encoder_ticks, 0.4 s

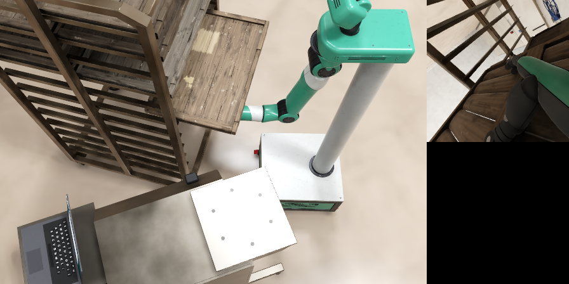R joints -3 8 91 -101 -82 -19, 544 -237 1065, -45 -85 28, 88 -48 -4, 119, tips 22 -45 130, 30 160 130, 6 160 131. Camera 434 1003 2758, 5 -43 -90, -100 -4 -4
2012,2134,3087,904,1118,1827,119,22,-45,130,30,160,130,6,160,131

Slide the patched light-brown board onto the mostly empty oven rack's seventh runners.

2035,2232,2970,924,1139,1858,119,13,-44,130,30,159,131,0,159,132
